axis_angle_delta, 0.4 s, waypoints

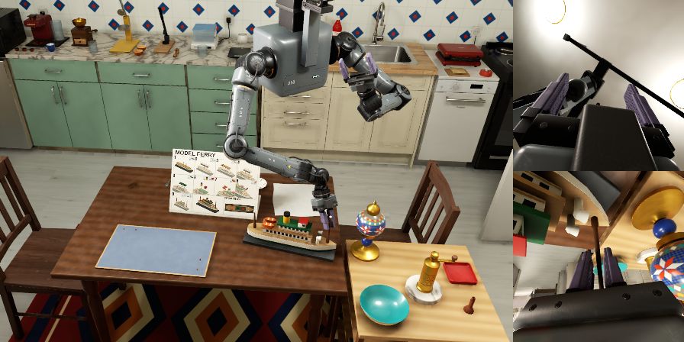R 510 -148 153, 54 -6 -84, 10 100 -1, 20. L 384 -10 794, -13 -45 88, 78 50 37, 94. Base. Camera 1539 -1163 1379, -70 44 -56, 53 85 1

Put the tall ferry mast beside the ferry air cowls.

right position: -1.6 0.2 2.5; rotation: 0.76 -0.37 0.54 0.1; gripper: 6.0
left position: 0.0 0.0 0.0
base: 0.0 0.0 0.0
